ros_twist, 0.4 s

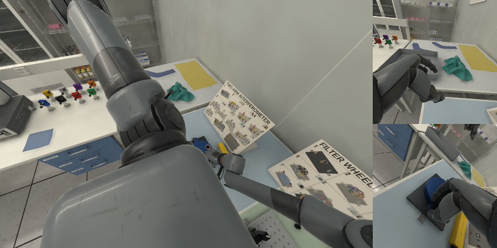R 303 253 56, -1 0 -100, -20 98 0, 24, tips 17 26 123, 25 67 124, 6 67 125, -13 40 65. L 218 646 225, 61 22 -76, 34 -94 -1, 37, tips 17 -9 124, 27 -83 125, 6 -44 75, -13 -40 66. Base. Head 66 53. Camera 81 69 759, 25 55 -79, 91 -41 0

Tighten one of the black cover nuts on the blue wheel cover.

right_twist: {linear: {x: 0.006, y: -0.001, z: 0.002}, angular: {x: 0.00, y: -0.01, z: 0.11}}
right_gripper: {position: 0.024}
right_thumb: {thumb_x: 0.000, thumb_y: -0.002, thumb_z: 0.003}
right_index: {index_x: 0.000, index_y: 0.002, index_z: 0.003}
right_middle: {middle_x: 0.000, middle_y: 0.000, middle_z: 0.000}
right_ring: {ring_x: 0.000, ring_y: 0.000, ring_z: 0.000}
left_twist: {linear: {x: 0.000, y: 0.000, z: 0.000}, angular: {x: 0.00, y: 0.00, z: 0.00}}
left_gripper: {position: 0.038}
left_thumb: {thumb_x: 0.000, thumb_y: 0.000, thumb_z: 0.000}
left_index: {index_x: 0.000, index_y: 0.000, index_z: 0.000}
left_middle: {middle_x: 0.000, middle_y: 0.000, middle_z: 0.000}
left_ring: {ring_x: 0.000, ring_y: 0.000, ring_z: 0.000}
cmd_vel: {linear: {x: 0.000, y: 0.000}, angular: {z: 0.000}}
head: {pan: 0.00, tilt: 0.00}
